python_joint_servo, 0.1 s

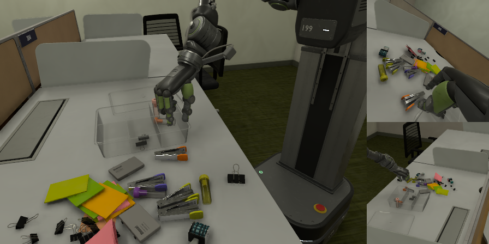R joints 117 27 40 90 -112 -29 89, 615 -49 99, 8 19 -98, 100 -6 7, 18, tips 16 26 114, 18 71 113, 6 50 71, -12 46 63, -26 44 58. Torso joints 653. Camera 912 377 381, -52 -70 -49, -79 61 -3
arm.servo_j([2.035, 0.471, 0.702, 1.565, -1.946, -0.504, 1.558])
arm.gripper.move(0.018)
arm.move_thumb(0.016, 0.026, 0.114)
arm.move_index(0.018, 0.071, 0.113)
arm.move_middle(0.006, 0.050, 0.071)
arm.move_ring(-0.012, 0.046, 0.063)
arm.move_little(-0.026, 0.044, 0.058)
torso.move(0.653)

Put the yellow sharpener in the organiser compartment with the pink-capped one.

arm.servo_j([1.989, 0.382, 0.756, 1.509, -1.962, -0.613, 1.767])
arm.move_index(0.017, 0.074, 0.113)
arm.move_little(-0.026, 0.044, 0.057)
